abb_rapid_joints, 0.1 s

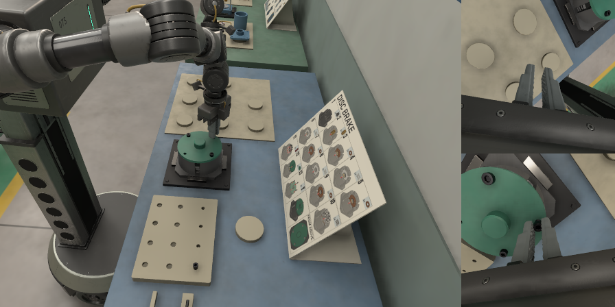R joints 107 -2 -124 93 -55 15 -146, 503 -21 104, 0 0 -100, 48 88 0, 11. L joints 104 54 -104 123 -58 13 119, 451 228 186, 2 -44 -90, -69 -66 31, 12. Torso joints 786. Base. Camera 583 -790 769, -2 72 -70, 99 9 6
T_ROB_R: MoveAbsJ [106.8,-2.5,-123.6,93.0,-55.0,15.1,-146.5], vmax, fine, tool0;
T_ROB_R: g_MoveTo 11.4;
T_ROB_L: MoveAbsJ [103.7,53.9,-103.7,122.9,-58.5,13.1,119.2], vmax, fine, tool0;
T_ROB_L: g_MoveTo 12.3;
Set_torso [786.3];
Set_base [0.0,0.0,0.0];

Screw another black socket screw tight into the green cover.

T_ROB_R: MoveAbsJ [106.3,-2.5,-123.9,92.9,-54.8,14.5,-146.5], vmax, fine, tool0;
T_ROB_R: g_MoveTo 0.3;
T_ROB_L: MoveAbsJ [103.7,54.0,-103.7,122.9,-58.4,13.1,119.2], vmax, fine, tool0;
